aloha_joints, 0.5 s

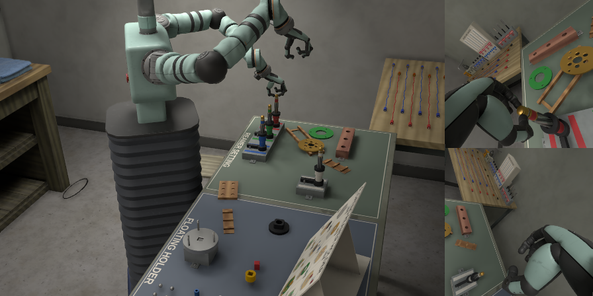R joints 82 90 -50 107 119 -99 70, 457 -334 1392, 0 0 -100, 100 0 0, 14, tips 14 21 91, 14 58 92, 5 36 62. L joints 80 46 -94 100 63 -69 106, 515 110 1066, 0 0 -100, -100 6 0, 5, tips 14 -26 91, 15 -51 92, 5 -36 62. Torso joints 431. Base. Camera -50 -1846 1952, 14 86 -49, 98 -18 -3
[1.401, 0.810, -1.637, 1.754, 1.106, -1.197, 1.848, 0.07, 0.014, -0.026, 0.091, 0.015, -0.051, 0.092, 0.005, -0.036, 0.062, 1.434, 1.567, -0.865, 1.861, 2.076, -1.731, 1.217, 0.17, 0.014, 0.021, 0.091, 0.014, 0.058, 0.092, 0.005, 0.036, 0.062, 0.431, 0.000, 0.000, 0.000]

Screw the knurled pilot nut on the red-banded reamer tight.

[1.393, 0.833, -1.636, 1.751, 1.085, -1.092, 1.697, 0.00, 0.015, -0.035, 0.086, 0.017, -0.040, 0.087, 0.005, -0.036, 0.059, 1.434, 1.567, -0.865, 1.862, 2.077, -1.731, 1.218, 0.18, 0.014, 0.020, 0.091, 0.014, 0.058, 0.092, 0.005, 0.036, 0.062, 0.431, 0.000, 0.000, 0.000]
